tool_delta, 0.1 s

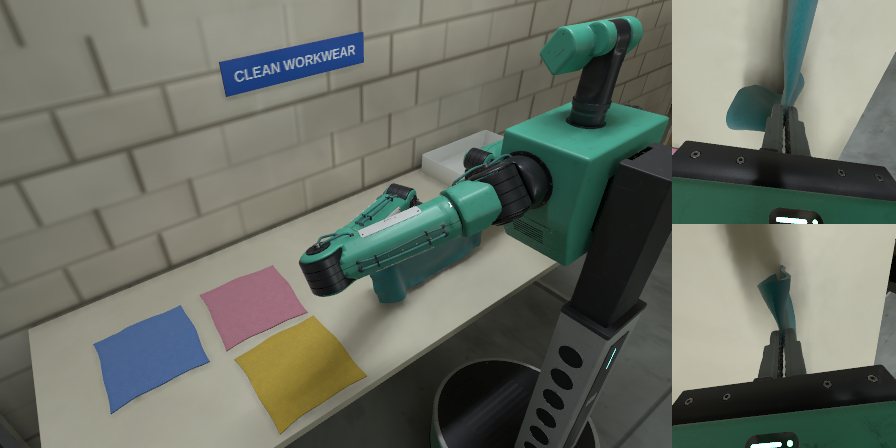R 406 852 1206, -1 100 -1, 56 -1 -83, 4. L 142 855 1018, 0 100 -1, 57 0 -82, 4. Base. Camera 1025, -3 58 81, 100 5 0

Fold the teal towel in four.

R500500500500500500501 L500500500500500500501 B500500500
